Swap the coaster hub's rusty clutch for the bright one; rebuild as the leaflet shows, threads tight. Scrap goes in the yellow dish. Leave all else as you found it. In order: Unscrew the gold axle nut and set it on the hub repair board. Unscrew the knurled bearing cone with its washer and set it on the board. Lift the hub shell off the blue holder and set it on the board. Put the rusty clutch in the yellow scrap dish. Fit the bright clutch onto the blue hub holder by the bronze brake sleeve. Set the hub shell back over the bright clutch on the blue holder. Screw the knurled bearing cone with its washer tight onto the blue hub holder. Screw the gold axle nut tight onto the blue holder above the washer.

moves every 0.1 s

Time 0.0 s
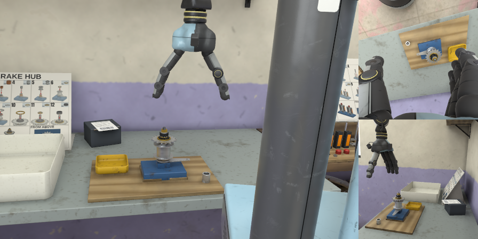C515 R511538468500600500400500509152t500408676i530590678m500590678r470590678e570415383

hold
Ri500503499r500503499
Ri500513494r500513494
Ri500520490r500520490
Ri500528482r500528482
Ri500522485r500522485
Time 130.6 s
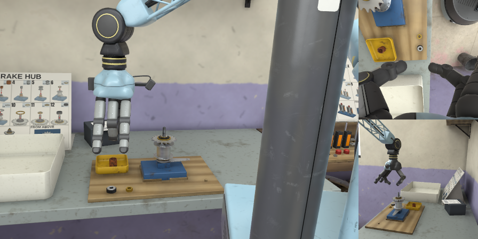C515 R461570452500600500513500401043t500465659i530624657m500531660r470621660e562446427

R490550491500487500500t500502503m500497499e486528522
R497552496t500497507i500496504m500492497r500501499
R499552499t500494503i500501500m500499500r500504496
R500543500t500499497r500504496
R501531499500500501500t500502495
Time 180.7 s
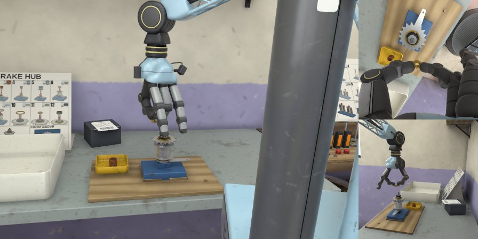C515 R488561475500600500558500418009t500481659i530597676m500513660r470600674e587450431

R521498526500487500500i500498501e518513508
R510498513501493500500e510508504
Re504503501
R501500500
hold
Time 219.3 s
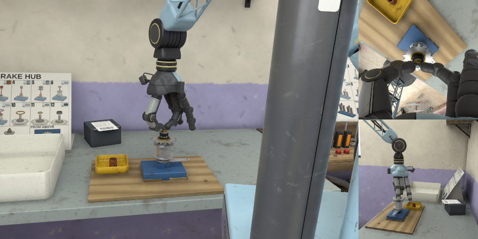C515 R493571483500600500566500575009t500482659i530608671m500514661r470598675e542432405

R500501500500533500500
R500501500500515500500
hold
hold
Rt500522485m500467475r500499500
Rt500509495m500485492
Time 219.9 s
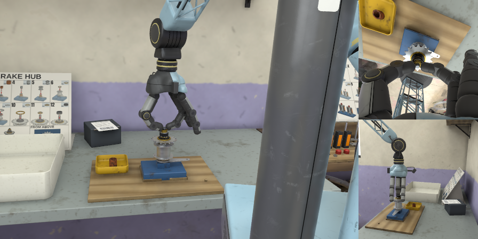C515 R493571483500600500589500545010t500482659i530608671m500515661r470596676e540432403

R500501500500500499500t500499500m500499500r500501500
R500499499m500501500r500501500
R500489499t500499500
R500476499t500498500m500502500
R500459497t500497500i500504497m500503500r500506497
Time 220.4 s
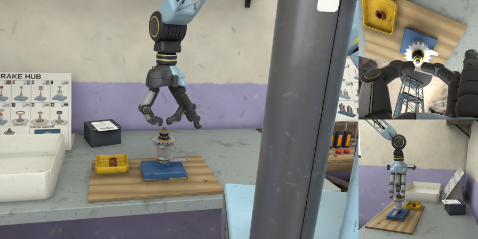C515 R493567483500600500589500545012t500481659i530608671m500515661r470597676e540430401

R501450493t500496499i500509494m500505499r500515491
R503448483t500494499i500513490m500508499r500520487
R505453474t500491499i500510492m500510499r500518487
R505464472t500489499i500509492m500511499r500513490
R504475477t500488501i500506495m500511500r500509493
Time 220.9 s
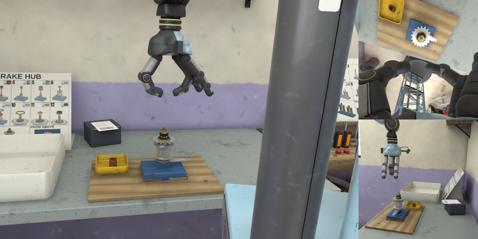C515 R495542473500600501589500545034t500470658i530621660m500528660r470620661e548420386

R502487487t500488505m500512505
Rt500488510i500502498m500512510
Rt500488514m500512514r500501499
Rt500488514m500511513
Rt500488509i500504496m500510508
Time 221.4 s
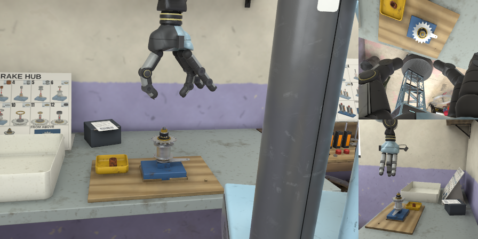C515 R496540470500600500589500545072t500452673i530620661m500547676r470623658e549418382

Rt500489505i500505496m500510504
Rt500489501m500511501r500502498
Rt500489500i500504496m500512501
Rt500489499i500501499m500512500
Rt500489499m500512500
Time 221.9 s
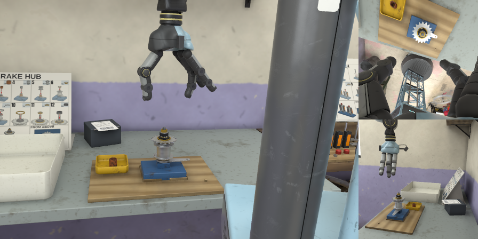C515 R496540470500600500589500545104t500435676i530625657m500563678r470623659e549418382

Rt500488500m500511500
Rt500487500m500511500
Rt500486500m500511500
Rt500488500m500512500
Rt500491500m500512499
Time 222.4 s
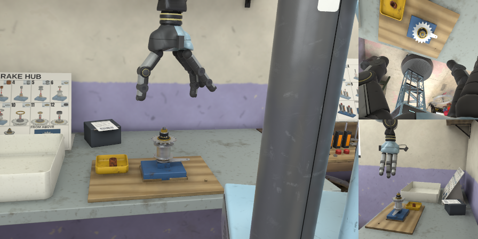C515 R496540470500600500589500545140t500418676i530625657m500581678r470623659e549418382

Rt500490500m500511500
Rm500508500
Rt500493499
hold
Rt500498500
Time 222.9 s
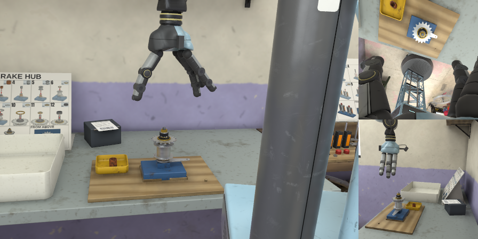C515 R496540470500600500589500545152t500408676i530625657m500591678r470623659e549418382

hold
hold
hold
hold
hold
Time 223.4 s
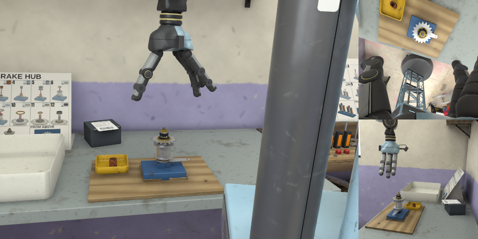C515 R496540470500600500589500545152t500407676i530625657m500591678r470623659e549418382

hold
hold
hold
hold
hold
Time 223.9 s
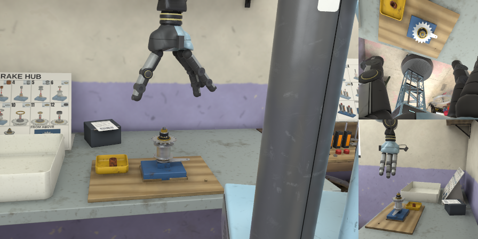C515 R496540470500600500589500545152t500407676i530625657m500591678r470623659e549418382

done
